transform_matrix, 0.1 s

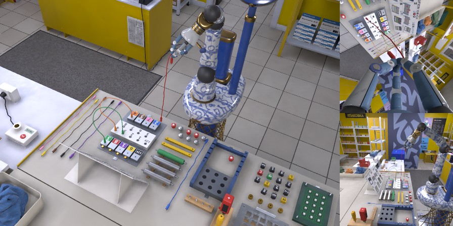R 391 -59 1463, 45 -46 -77, 53 -55 64, 0, tips 0 -6 148, 6 3 149, -5 3 149. Base. Camera 1517 493 2382, -62 -31 -72, -48 88 4
matrix: 0.719 0.530 0.449 0.391 0.695 -0.551 -0.462 -0.059 0.002 0.644 -0.765 1.463; gripper: 0.000; thumb: 0.000 -0.006 0.148; index: 0.006 0.003 0.149; middle: -0.005 0.003 0.149
base: 0.000 0.000 0.000

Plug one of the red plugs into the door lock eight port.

matrix: 0.719 0.532 0.448 0.392 0.695 -0.552 -0.461 -0.059 0.002 0.642 -0.766 1.464; gripper: 0.011; thumb: 0.000 0.009 0.140; index: -0.013 -0.007 0.136; middle: 0.014 -0.008 0.136
base: 0.000 -0.052 -0.001
